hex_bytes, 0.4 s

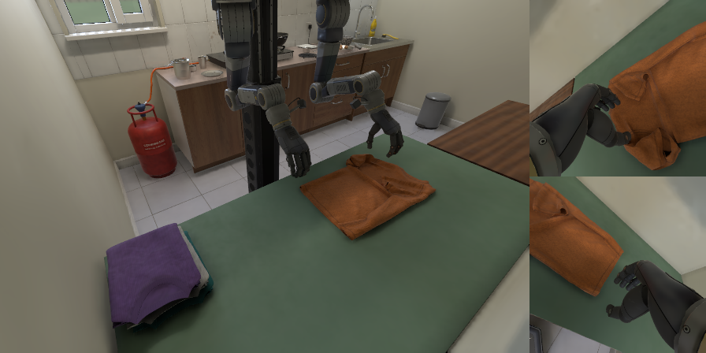R 95 459 639, 2 100 -4, 56 -4 -83, 45, tips 15 17 124, 21 77 125, 4 77 125, -13 77 122, -28 80 109. L 409 465 754, 0 100 0, -66 0 75, 59, tips 15 -10 125, 21 -84 126, 4 -84 125, -12 -85 122, -28 -86 109. Base. Camera 1354, -1 61 79, 100 2 0

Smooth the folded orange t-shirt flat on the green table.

80184782080D8008008898008008008008008008008008008008008008008008008097B98247F47FE80060D80080080080080080080080080080080080080080080082A801800
